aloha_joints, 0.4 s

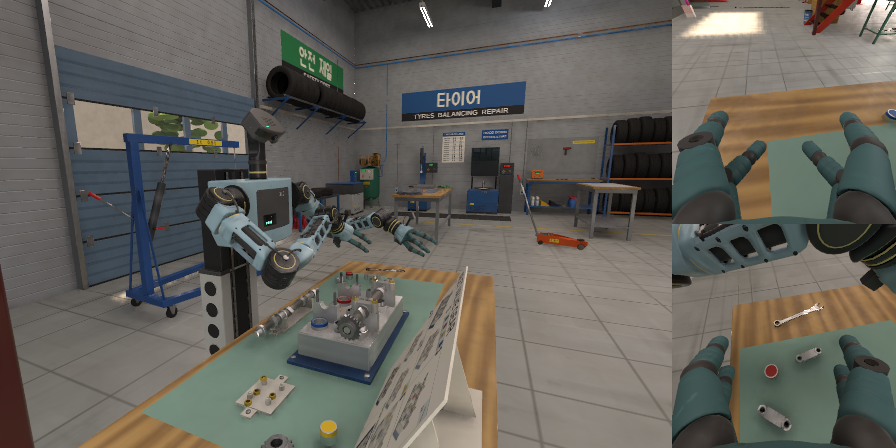R joints 51 6 -71 113 45 -64 105, 333 220 157, 14 78 -61, 98 -19 -2, 112, tips 19 -66 131, 19 66 131, -19 66 131, -19 -66 131. L joints 13 50 -13 113 34 -48 112, 607 298 144, 87 -15 -47, -17 -99 0, 112, tips 19 66 131, 19 -66 131, -19 -28 131, -19 29 131. Torso joints 679. Base. Camera 812 -1007 463, -40 90 -17, 91 41 -1
[0.230, 0.870, -0.228, 1.969, 0.591, -0.837, 1.960, 1.00, 0.019, 0.066, 0.131, 0.019, -0.066, 0.131, -0.019, -0.028, 0.131, -0.019, 0.029, 0.131, 0.885, 0.098, -1.240, 1.966, 0.779, -1.113, 1.824, 1.00, 0.019, -0.066, 0.131, 0.019, 0.066, 0.131, -0.019, 0.066, 0.131, -0.019, -0.066, 0.131, 0.679, 0.000, 0.000, 0.000]

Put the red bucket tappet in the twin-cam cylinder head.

[0.232, 0.869, -0.230, 1.968, 0.592, -0.836, 1.958, 1.00, 0.019, 0.066, 0.131, 0.019, -0.066, 0.131, -0.019, -0.029, 0.131, -0.019, 0.029, 0.131, 0.853, 0.000, -1.291, 1.936, 0.673, -1.122, 1.862, 1.00, 0.019, -0.066, 0.131, 0.019, 0.066, 0.131, -0.019, 0.066, 0.131, -0.019, -0.066, 0.131, 0.679, 0.000, 0.000, 0.000]
